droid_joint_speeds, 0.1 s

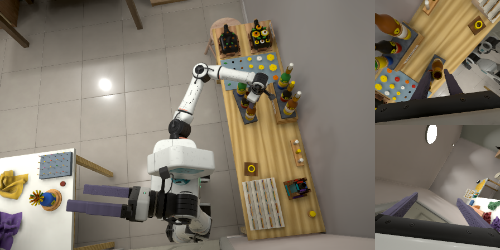R joints 156 -3 -15 31 10 69 -121, -106 -147 1023, -97 8 24, -20 36 -91, 128. L joints 117 68 -102 91 -80 102 -14, 448 425 241, 0 0 -100, -60 -80 0, 43. Torso joints 311. Base. Camera 224 -209 1694, -10 33 -94, 99 0 -10

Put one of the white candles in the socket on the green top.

[0.02, -0.01, 0.00, -0.02, 0.00, 0.00, 0.00, 0.00, -0.06, -0.18, 0.08, -0.15, 0.05, -0.17, 0.29, 0.66, -0.001, 0.000, 0.000, 0.00]
